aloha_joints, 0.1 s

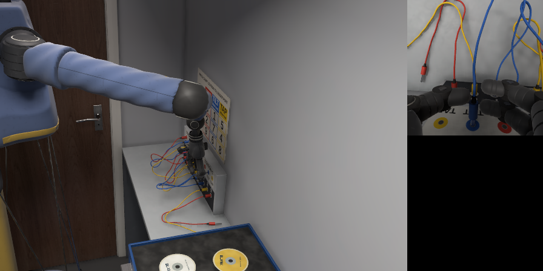R joints 84 48 -109 106 -68 -14 67, 703 -306 160, 7 -3 -100, 17 98 -1, 13, tips 0 -18 158, 15 17 160, -15 17 160. Torso joints 946. Base. Camera -64 -1661 1144, 45 77 -45, 88 -48 6
[1.472, 0.841, -1.903, 1.854, -1.182, -0.252, 1.162, 0.09, 0.000, -0.018, 0.158, 0.015, 0.017, 0.160, -0.015, 0.017, 0.160, 0.946, 0.000, 0.000, 0.000]

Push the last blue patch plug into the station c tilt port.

[1.473, 0.841, -1.903, 1.854, -1.182, -0.251, 1.162, 0.04, 0.000, -0.016, 0.158, 0.015, 0.012, 0.160, -0.015, 0.012, 0.160, 0.946, 0.000, 0.000, 0.000]
